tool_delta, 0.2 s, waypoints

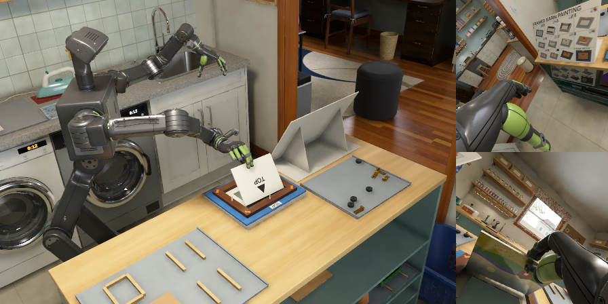R 26 915 1458, 48 64 -60, 39 -77 -51, 0, tips 15 40 124, 24 53 126, 6 54 125, -10 43 56, -22 42 51. L -116 731 1973, 0 100 0, -100 0 -7, 96, tips 15 12 123, 21 -106 124, 4 -106 125, -13 -107 122, -28 -104 102. Base. Camera 1061, -3 50 86, 100 6 0

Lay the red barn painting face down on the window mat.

R496500507500501501500t502520492i498490496m499492496r500500500l500500500 L500500500500500500500 B500500500
